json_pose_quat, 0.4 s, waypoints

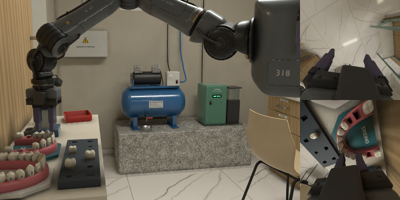R 274 -748 82, 0 0 -100, 37 -93 0, 33. L 321 12 319, 0 0 -100, 0 -100 0, 94. Base. Camera 1015 -56 333, -90 -40 -17, -41 91 0
{"right": {"position": [0.274, -0.748, 0.082], "rotation": [0.001, 0.982, 0.190, -0.001], "gripper": 0.033}, "left": {"position": [0.321, 0.012, 0.319], "rotation": [0.000, -1.000, -0.001, 0.000], "gripper": 0.094}, "base": [0.000, 0.000, 0.000]}

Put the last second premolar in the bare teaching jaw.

{"right": {"position": [0.280, -0.716, 0.081], "rotation": [-0.001, 0.810, 0.586, 0.002]}, "left": {"position": [0.321, 0.012, 0.320]}}
